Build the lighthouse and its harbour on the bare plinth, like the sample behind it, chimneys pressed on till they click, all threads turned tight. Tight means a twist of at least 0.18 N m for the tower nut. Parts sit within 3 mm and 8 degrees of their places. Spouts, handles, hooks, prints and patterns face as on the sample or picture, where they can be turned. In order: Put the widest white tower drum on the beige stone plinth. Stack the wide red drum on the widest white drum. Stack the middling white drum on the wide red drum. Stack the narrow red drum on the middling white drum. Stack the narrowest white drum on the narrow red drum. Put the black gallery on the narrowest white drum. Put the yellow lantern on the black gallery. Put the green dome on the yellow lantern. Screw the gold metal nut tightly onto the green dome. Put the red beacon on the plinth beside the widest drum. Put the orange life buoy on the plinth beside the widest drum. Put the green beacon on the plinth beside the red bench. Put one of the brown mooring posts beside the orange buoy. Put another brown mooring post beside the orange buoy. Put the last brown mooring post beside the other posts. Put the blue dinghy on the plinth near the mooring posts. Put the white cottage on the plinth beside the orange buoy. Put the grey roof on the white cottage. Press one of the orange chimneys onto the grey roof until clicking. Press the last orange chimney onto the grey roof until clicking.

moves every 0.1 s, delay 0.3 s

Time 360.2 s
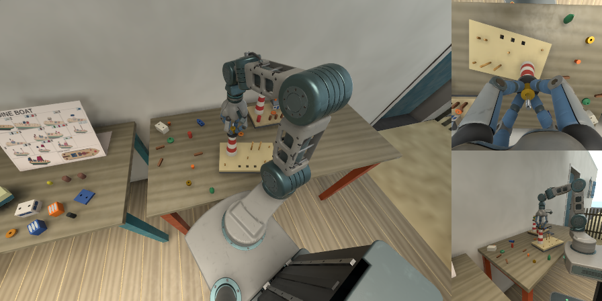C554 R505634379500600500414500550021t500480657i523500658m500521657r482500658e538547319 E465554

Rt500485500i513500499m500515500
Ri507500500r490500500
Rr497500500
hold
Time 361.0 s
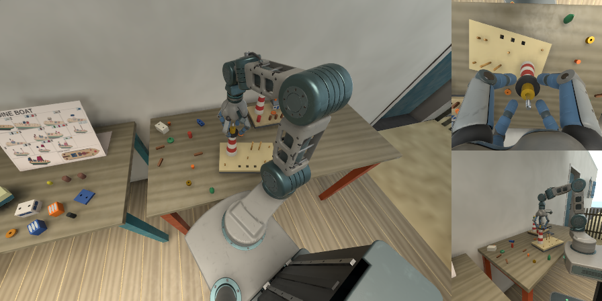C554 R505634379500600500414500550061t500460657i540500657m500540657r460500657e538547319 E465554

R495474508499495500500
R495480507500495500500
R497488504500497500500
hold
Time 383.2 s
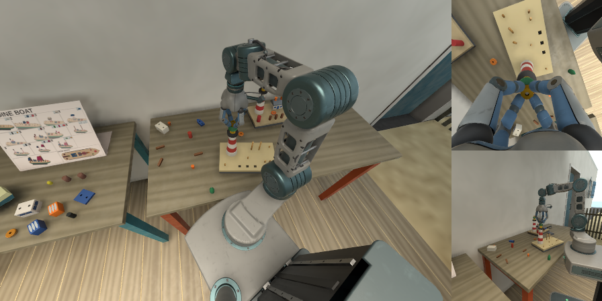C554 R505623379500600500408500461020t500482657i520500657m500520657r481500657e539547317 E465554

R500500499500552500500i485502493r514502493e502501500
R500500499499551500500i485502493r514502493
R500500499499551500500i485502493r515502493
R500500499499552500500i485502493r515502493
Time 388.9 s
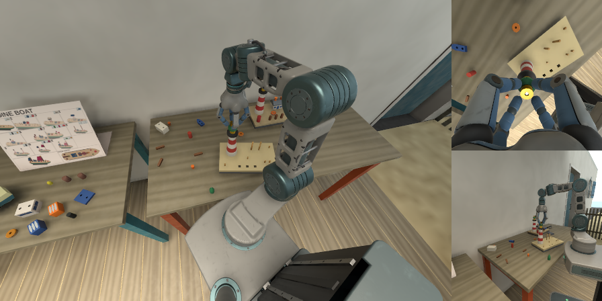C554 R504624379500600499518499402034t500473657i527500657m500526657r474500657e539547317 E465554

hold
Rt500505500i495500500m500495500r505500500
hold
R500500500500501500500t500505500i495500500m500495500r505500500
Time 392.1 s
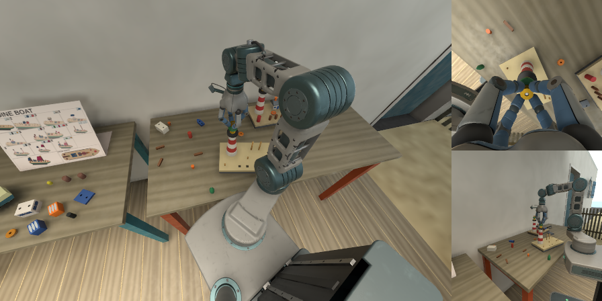C554 R504624379499600499598501521019t500481657i519500656m500519657r481500657e537547316 E465554

R500499500499551499500
R500499500500532500500
R500499500500511500500
Rt500506497i489500495m501488494r511500495
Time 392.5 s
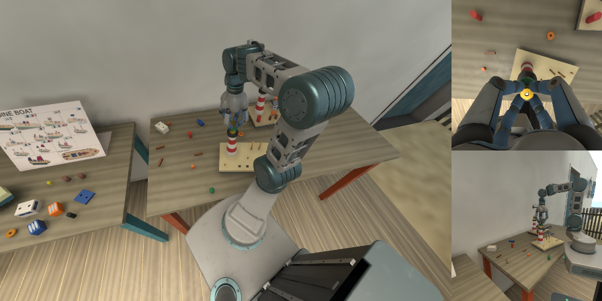C554 R504624379500600499577500436019t500481657i519500656m500519657r481500657e536547315 E465554

Rt500505498i491500496m501491496r508500496
hold
hold
hold
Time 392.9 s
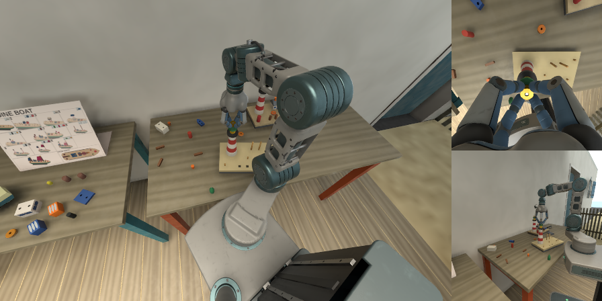C554 R504624379499600499570500429019t500481657i519500657m500519657r481500657e536547315 E465554

R500498500
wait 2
Rt500503499i495500498m500495498r504500498
R500499500500496500500t500499500i500500499m500499500r501500500
R500499500500478500500t500498500i502500500m500502500r498500500
R500499500500458500500t500496500i504500500m500504500r496500500
R500499500500448500500t500496500i504500500m500505500r495500500
R500500500500445500500m500503500
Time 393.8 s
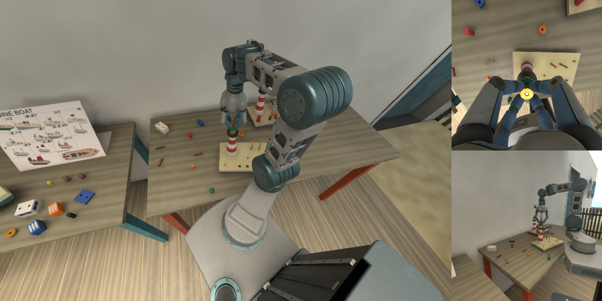C554 R504624379500600499580500439022t500479657i521500657m500521658r479500657e536547316 E465554

R500500500501445501500t500497500i502500500m500502500
R500500500500446501500i502500500m500501500
R500500499500446500500m500501500r499500500
R500500500500445500500m500501500
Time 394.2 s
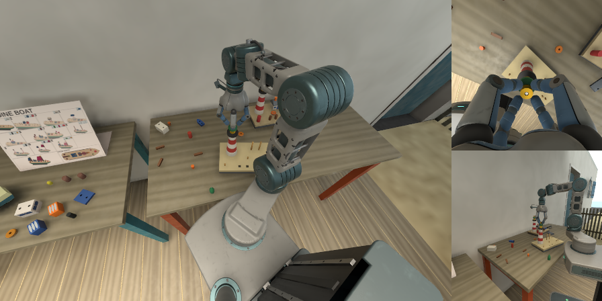C554 R504624379500600499600500505030t500476657i524500657m500525658r475500657e536547316 E465554

R500500500500445500500i501500501
R500500500500446500500
R500500500500446500500e505501502
R500500500500446501500
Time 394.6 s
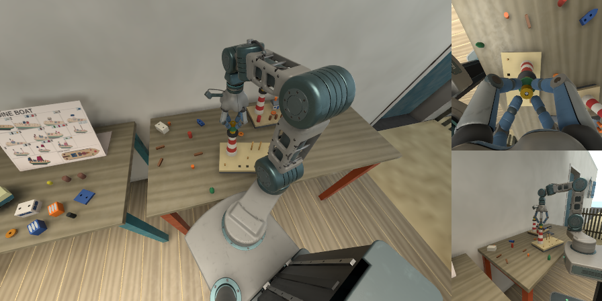C554 R504624379500600499564501577033t500474657i526500657m500526658r474500657e537547316 E465554

R501500500500446501500
R499500501501445500500
R499500500501445500500
R500500499500446500500
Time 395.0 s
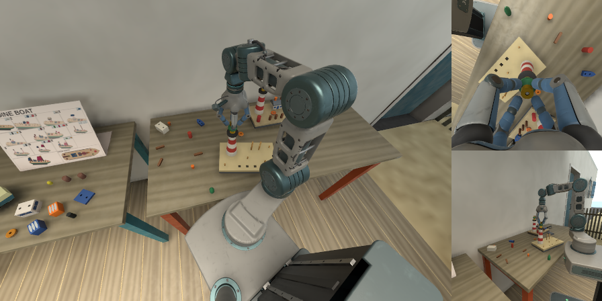C554 R504624379499600499488501599033t500474657i527500658m500526658r474500657e538547317 E465554

R500500500500446500500
R500500500500446500500
R500500500500446500500
R500500500500445500500
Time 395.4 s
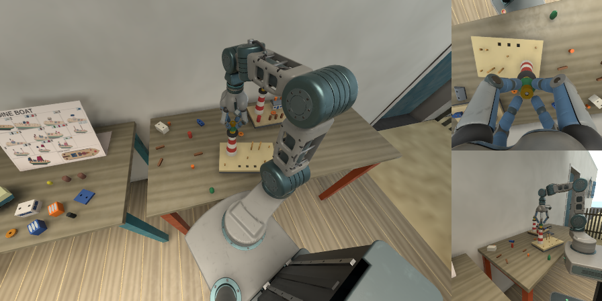C554 R504624379499600500419500559033t500474657i527500658m500526658r474500657e539547317 E465554

R500500500501445500500
R500499500501446500500
R500499500500446500500
R499500500500446500500
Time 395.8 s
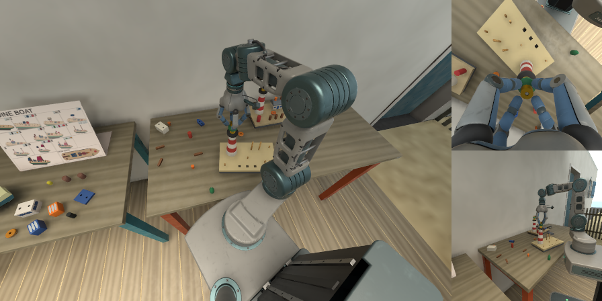C554 R504624379500600499402499481033t500474657i527500658m500526658r474500657e539547317 E465554

R500500500500446500500
R500500499501445500500
R500500500501445501500
R500500500500449500500
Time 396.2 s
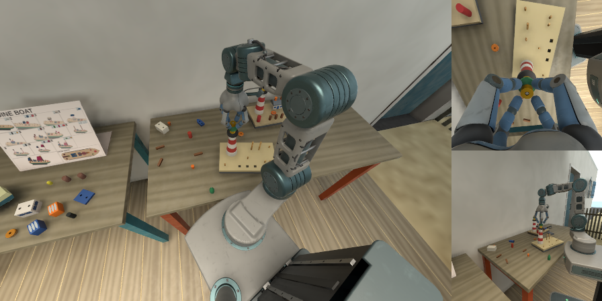C554 R504624379500600499446499416033t500474657i527500658m500526658r474500657e539547317 E465554

R500500500500469500500
R499500500500489500500
hold
hold
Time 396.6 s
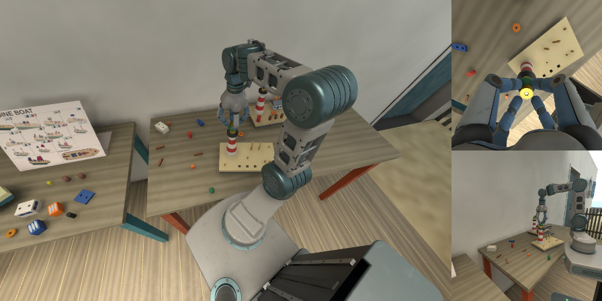C554 R504624379500600499522499402033t500474657i527500658m500526658r474500657e539547317 E465554

hold
hold
hold
R500501500
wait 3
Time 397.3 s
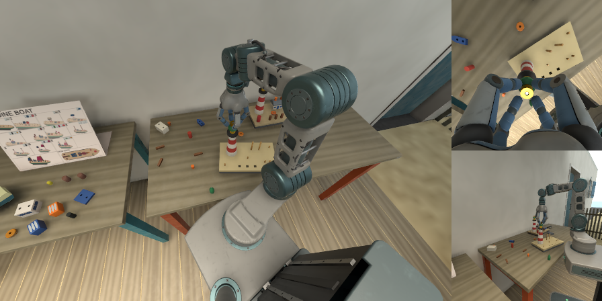C554 R504624379500600499523500403033t500474657i527500658m500526658r474500657e539547317 E465554

Rt500504500i494500500m500495500r505500500
hold
Rt500504500i494500500m500495500
R500500500500504500500t500504500i494500500m500495500r505500500
R500500500500523500500t500504500i494500499m500495500r505500500
R500500500500543500500t500505500i499500499m500499500r505500500
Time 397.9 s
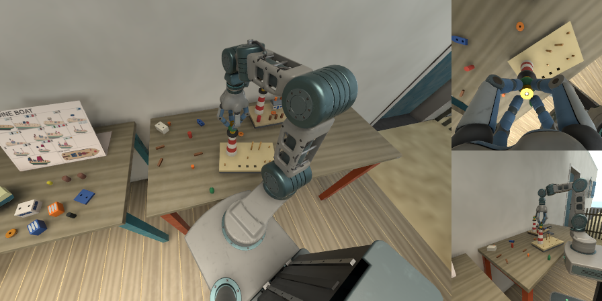C554 R504624379500600499523500403026t500477657i522500658m500522658r478500657e539547317 E465554

R500500500500552500500t500502499i494500497m500495498r504500498e502501501
R500500500500554500500t500505497i488500494m500489494r510500495
R500500499500555500500t500508495i482500491m500483491r514500492
R499500500499555500500r515500492
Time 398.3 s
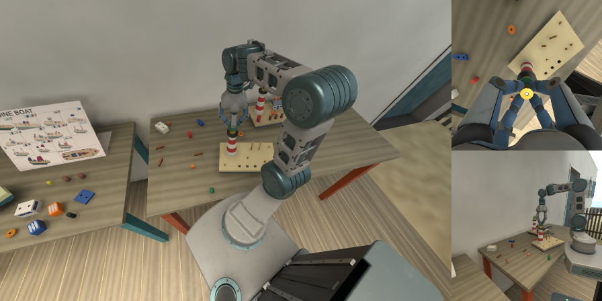C554 R504624379499600500490500401021t500480658i520500659m500520658r480500658e539547317 E465554

R500499500499554500500
R500499500500554500500
R500499500500555500500
R500499500499555500500
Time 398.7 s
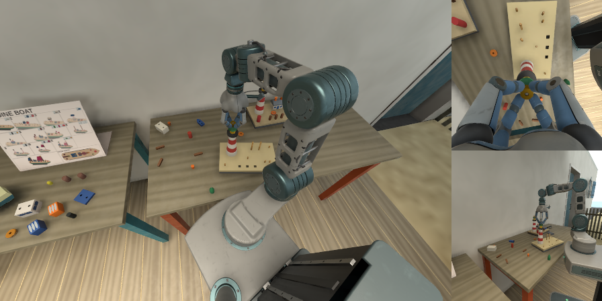C554 R504624379500600500420499440019t500481657i519500658m500519657r481500657e539547317 E465554

R500499500499555500500
R500499500500555500500
R500499500500555499500e501501501
R500499500499554500500
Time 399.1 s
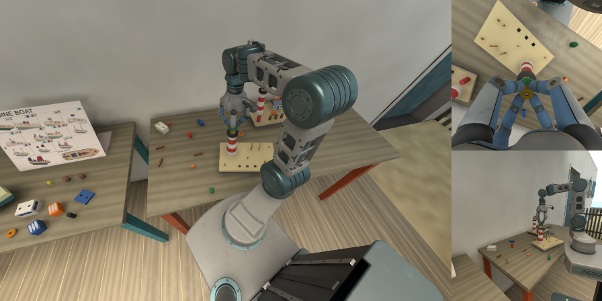C554 R504624379499600499404500527019t500481657i519500658m500519657r481500657e539547316 E465554

R500499500500554500500
R499500500500555500500
R500499500500555500500
R500499500500554500500
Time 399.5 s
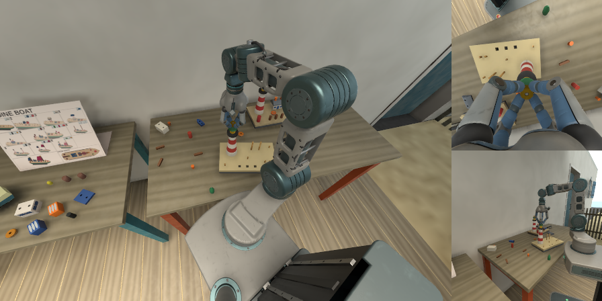C554 R504624379500600499445500584019t500481657i519500658m500519657r481500657e539547317 E465554

R500499500499554500500
R500499500500555500500
R500500500500555500500
R500499500500554500500e501500501
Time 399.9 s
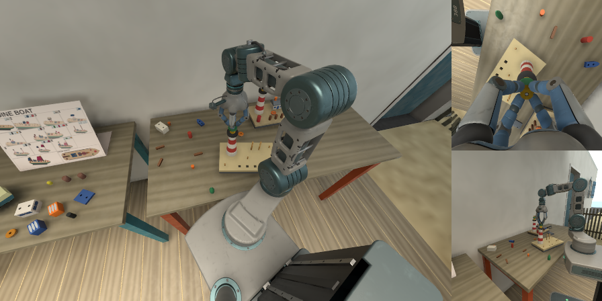C554 R504624379500600500524500597019t500481657i519500657m500519657r481500657e538547316 E465554

R500499500500554500500
R500499500500555500500
R500500500499555500500
R500499500500554500500
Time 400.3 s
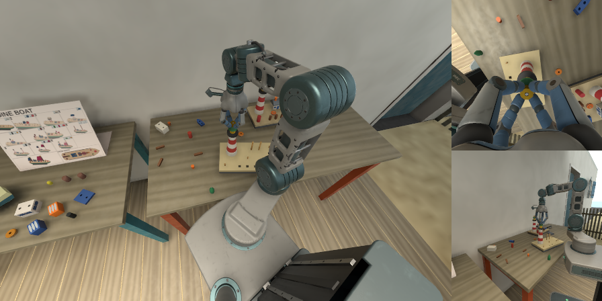C554 R504624379500600499587500549019t500481656i519500657m500519657r481500657e538547316 E465554

R500499500500555500500
R500499500500551500500
R500500500500532500500
hold
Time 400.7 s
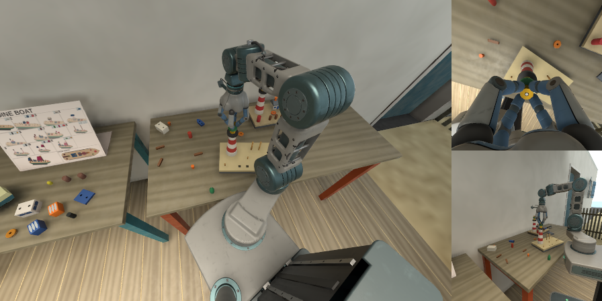C554 R504624379499600499595500469019t500481657i519500657m500519657r481500657e537547316 E465554

hold
hold
Rt500504498i492500496m500492496r508500496
R500499500500496500500t500499500i499500500m500499500r499500500
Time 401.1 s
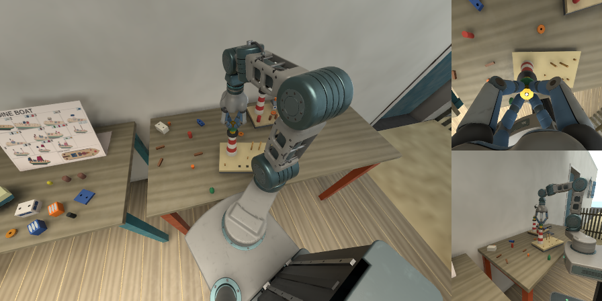C554 R504625379499600500569500428019t500481656i519500657m500519657r481500657e536547315 E465554

R500499500500477500500t500498500i502500500m500502500r498500500e504500503
R500500500500457500500t500496500i504500500m500504500r496500500
R500500500500448500500t500494500i507500499m500506499r494500499
R499500500500446500500t500494501r494500500
R500500500500445500500t500497501i504500500r496500500
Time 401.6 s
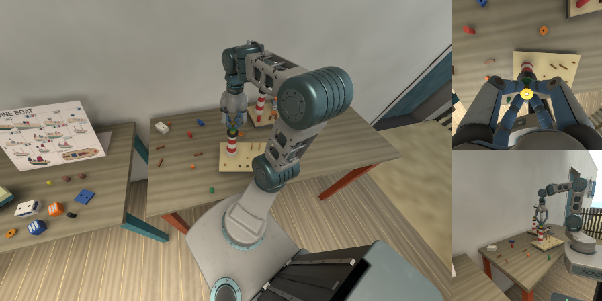C554 R504624379500600500579500439022t500480657i520500658m500521658r479500658e537547315 E465554

R501500500500445500500i501500500m500501500r499500500
R500500500500446501500
R499500500500446501500
R500500500500445500500
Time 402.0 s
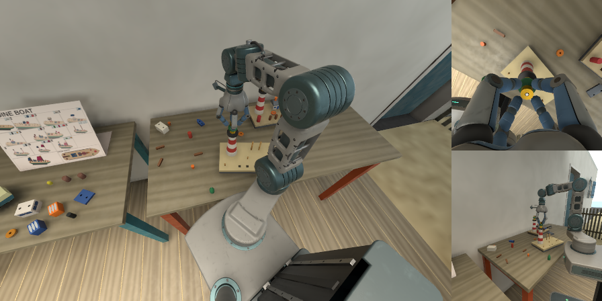C554 R504624379500600499599500514034t500473657i527500657m500526657r473500657e537547316 E465554

R500500500500445500500
R500500500500446500500
R500500500500446500500
R500500500500446500500
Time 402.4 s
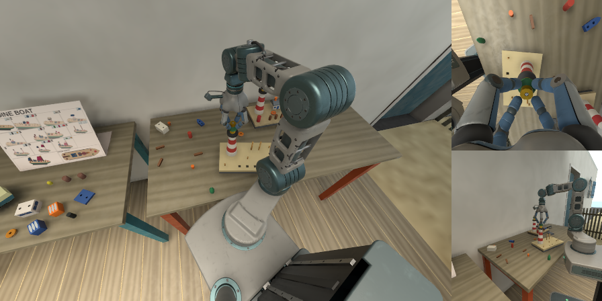C554 R504624379500600499557501582034t500473658i527500657m500526657r473500657e537547316 E465554

R500500500500445500500
R500500500500445501500
R500500500500446501500
R500500500501446500500
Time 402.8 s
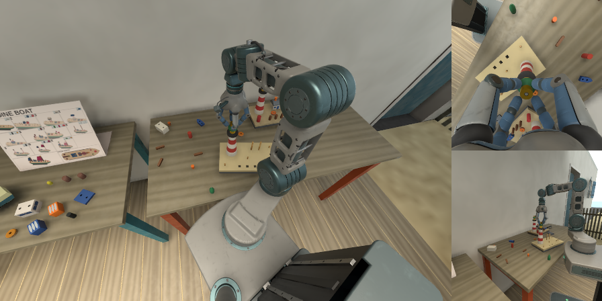C554 R504624379500600499469501595034t500473658i527500657m500526657r473500657e538547317 E465554

R500500500501446500500
R500500499500446500500
R500500500500445500500
R500500500500445500500
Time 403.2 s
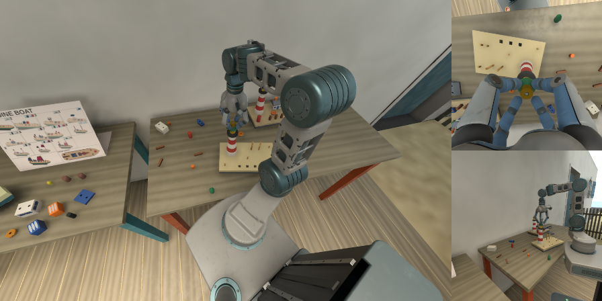C554 R504624379499600499414500551034t500473658i527500657m500526657r473500657e538547317 E465554

R500500500501446500500
R500500500501446500500
R500499500500445500500
R500500500500445500500
